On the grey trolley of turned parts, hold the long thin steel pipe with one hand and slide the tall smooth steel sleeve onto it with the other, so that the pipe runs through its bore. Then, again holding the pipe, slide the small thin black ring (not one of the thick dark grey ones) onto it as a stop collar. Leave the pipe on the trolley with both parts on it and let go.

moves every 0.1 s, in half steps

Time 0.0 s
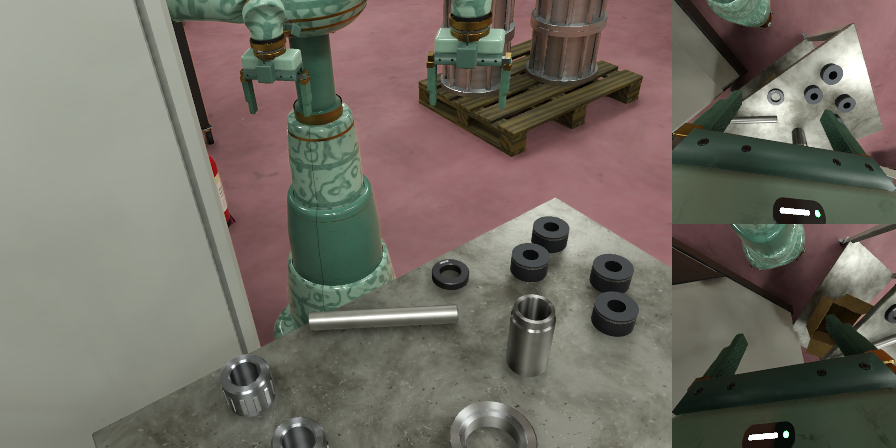C538 R459643530500600501595500470110e395582562 L548629492500600499596500470110e594556545

hold
Re505512512
Re514528530
Re524538542
Re530540546 L500498503
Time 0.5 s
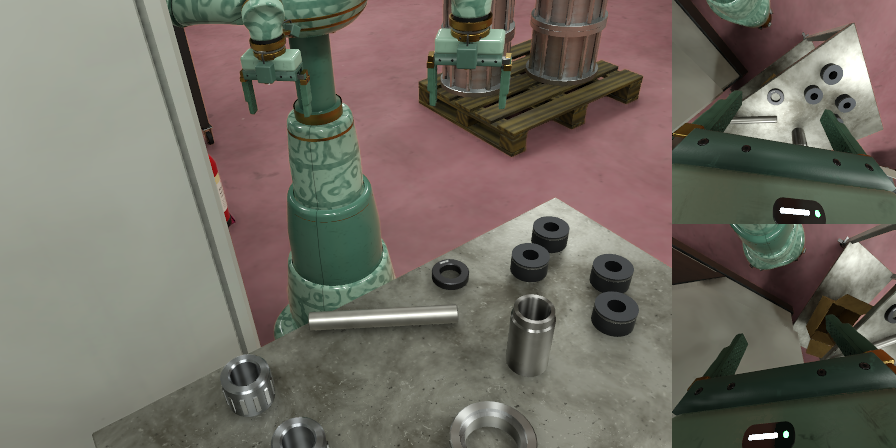C538 R459643530501600501595500470110e398587568 L548629492500600499596500470110e594556546

R500500503e530534543
Re520520528
hold
hold
hold
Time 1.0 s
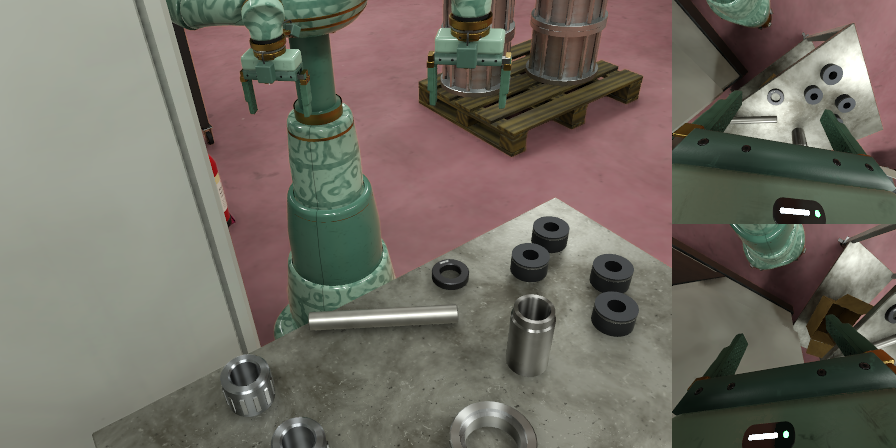C538 R459643530500600501595500470110e402592574 L548629492500600499596500470110e595556546

R500502500 L500502500
R498508501e501512502 L500510500e502504496
R500520503e503524503 L498520501e502510493
R501532502e501536502 L500530500e502520493
R500540500e503542500 L500538500e503530495
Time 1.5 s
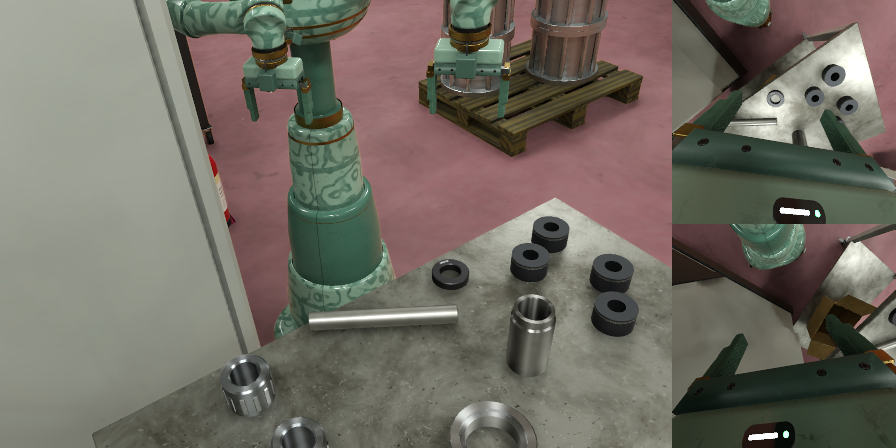C538 R459648530500600501595500470110e402596574 L548634492500600499595499470110e595558544

R499548498e503546503 L501550502e502538496
R500550500e503544503 L501550502e499540496
R500548500e503542503 L500546500e499538496
R498540501e501542502 L498540501e500536497
R498536501e501542502 L498538501e502536499
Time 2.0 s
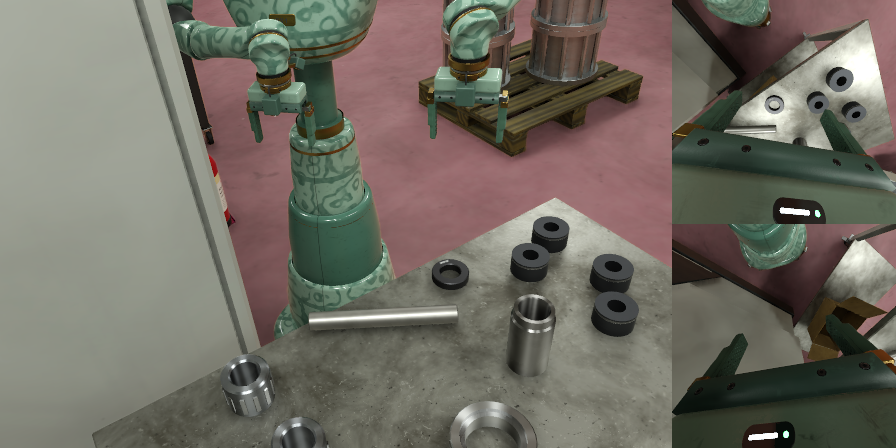C538 R459661530500600501595500470110e403609575 L548647492500600499595499470110e595569544

R500540503e501542502 L498540501e500538497
R501544502e501542502 L500542500e500538497
R500540500e503542500 L501538502e502536499
R500538500e501542502 L501538502e502536499
R501540502e501542502 L500540500e500538497
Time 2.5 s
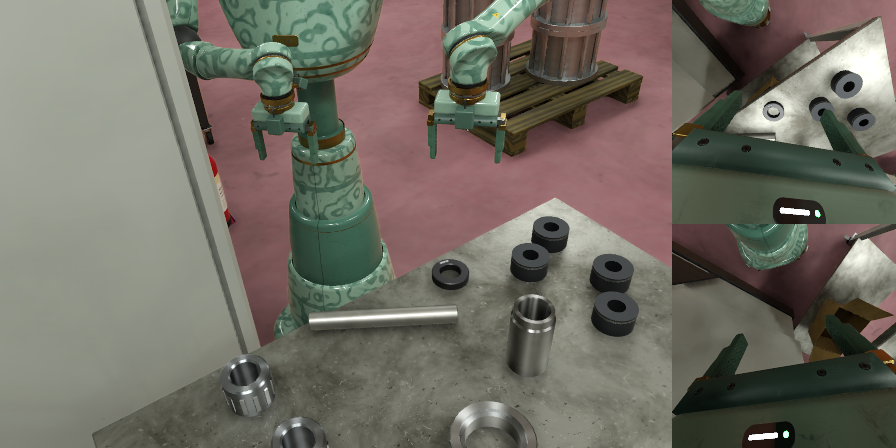C538 R459673530500600501595500470110e403620575 L548659493500600499595500470110e595579543

R498542501e501542502 L500540500e500538497
R498540501e501542502 L500540500e500536497
R500538500e501542502 L498540501e500536497
R500538500e503542500 L500538500e500536497
R500538500e501542502 L500536500e502536499
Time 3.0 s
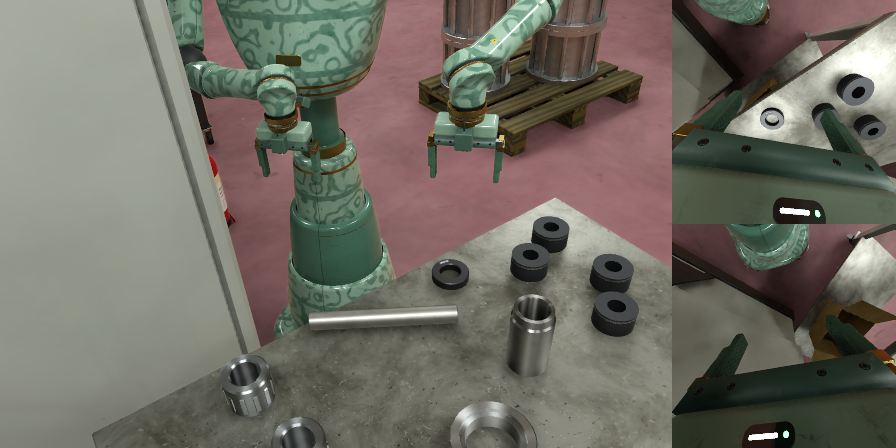C538 R459684530500600501595500470110e404632576 L548670492500600499595499470110e595589542

R498538501e501542502 L498538501e502536499
R500538500e501542502 L498538501e500536497
R500534500e503542500 L500534500e502532496
R500524500e504542502 L501524502e503526497
R498514501e504526502 L501512502e503514497
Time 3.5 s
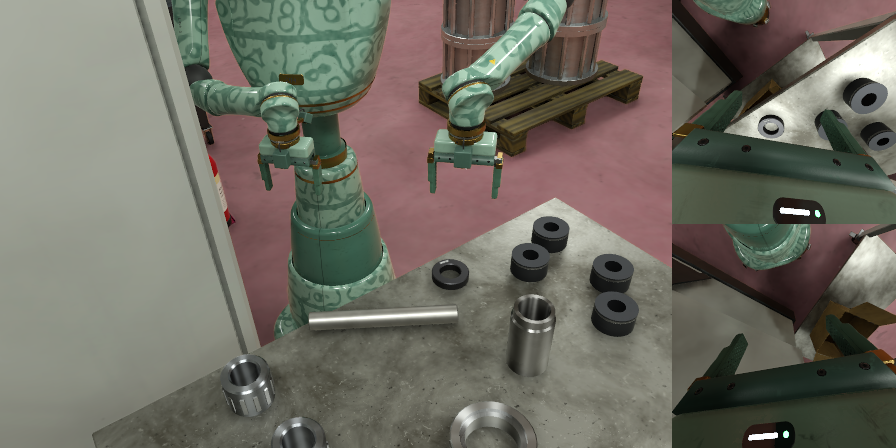C538 R459693530500600501595500470110e404643576 L548679492500600499595499470110e596598542

Re503508503 Le500502497
hold
L498502501
hold
R500500500
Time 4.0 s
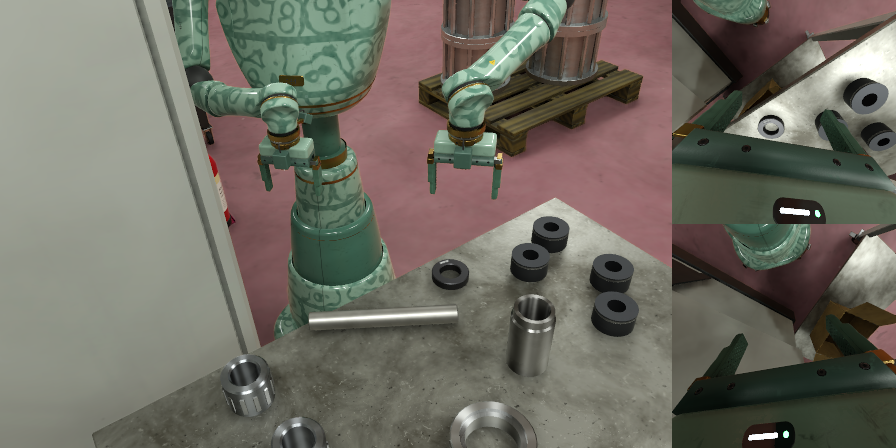C538 R459693530500600501595500470110e404644577 L548679492500600499595499470110e596598541

R502496499499502498460 L497496497500496500460
R504488492495504494460 L492484491503490500460
R507478484491508486474 L485470481504484502460
R511468475486510480500 L479456471505476503478
R514460470484512477500 L472446463508470504500
